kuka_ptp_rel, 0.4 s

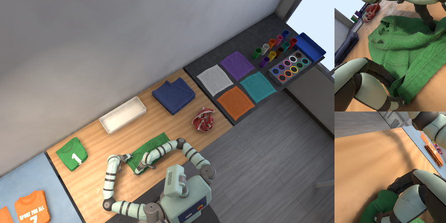R joints 95 19 -57 95 101 -82 19, 443 165 794, 0 0 -100, -8 100 0, 31, tips 12 12 104, 18 54 105, 4 56 106. L joints 73 64 -37 95 131 -91 -18, 576 187 795, 1 -1 -100, -8 100 -1, 29, tips 13 -19 104, 18 -61 105, 3 -61 105. Torso joints 80. Base. Camera 141 229 2662, 30 -26 -92, -55 -83 5

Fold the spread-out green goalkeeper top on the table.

R: PTP_REL {A1 -0.15, A2 0.46, A3 0.09, A4 0.35, A5 0.20, A6 -0.06, A7 -0.12}
R: GRIP(15.2)
R: SET_thumb({thumb_x 0.3, thumb_y 1.7, thumb_z 0.5})
R: SET_index({index_x 0.0, index_y -6.9, index_z 0.1})
R: SET_middle({middle_x 0.0, middle_y -6.6, middle_z 0.3})
L: PTP_REL {A1 0.38, A2 -0.33, A3 -0.20, A4 -0.06, A5 -0.18, A6 0.00, A7 0.37}
L: GRIP(17.4)
L: SET_thumb({thumb_x -0.3, thumb_y -3.4, thumb_z 0.1})
L: SET_index({index_x 0.0, index_y 5.7, index_z -0.2})
L: SET_middle({middle_x 0.0, middle_y 4.8, middle_z 0.5})
